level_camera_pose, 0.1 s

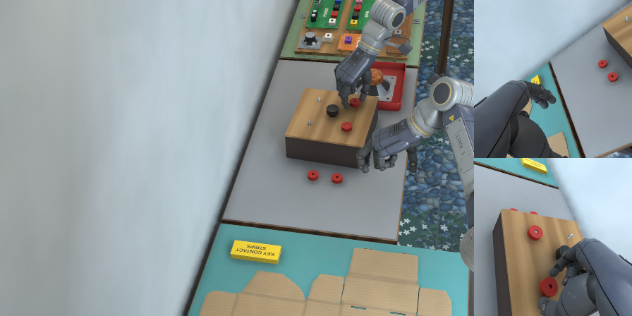R 188 1188 1484, 1 100 0, -85 0 -53, 19, tips 14 23 124, 15 71 125, 7 43 73, -10 40 65, -22 39 58. L 219 1097 1137, 0 100 0, 99 0 -17, 84, tips 15 3 125, 24 -96 125, 7 -96 125, -10 -40 66, -21 -39 59. Base. Camera 1288, -7 67 74, 100 10 0
R547797621501600500415500447019t500500500i500500500m500500500r500500500l500500500 L555774534500600500599500483084t500500500i500500500m500500500r500500500l500500500 B500500500

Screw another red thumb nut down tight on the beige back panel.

R547797621500600500434500425019m500501501r500500501l500500501
